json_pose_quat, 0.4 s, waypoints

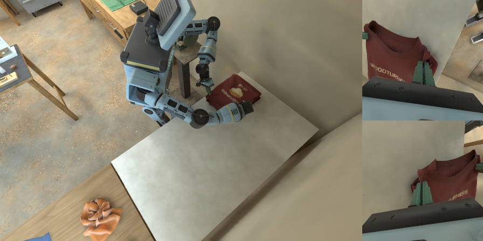R 529 -136 96, -32 29 -90, -68 60 43, 3. L 366 32 95, 33 -29 -90, -67 60 -44, 3. Base. Camera 373 -818 1215, -14 46 -88, 98 17 -7
{"right": {"position": [0.529, -0.136, 0.096], "rotation": [0.089, 0.399, -0.890, -0.201], "gripper": 0.003}, "left": {"position": [0.366, 0.032, 0.095], "rotation": [0.092, -0.398, 0.890, -0.204], "gripper": 0.003}, "base": [0.000, 0.000, 0.000]}

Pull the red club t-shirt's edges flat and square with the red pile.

{"right": {"position": [0.529, -0.136, 0.097], "rotation": [0.089, 0.399, -0.891, -0.197], "gripper": 0.016}, "left": {"position": [0.367, 0.033, 0.096], "rotation": [0.089, -0.398, 0.891, -0.199], "gripper": 0.016}}
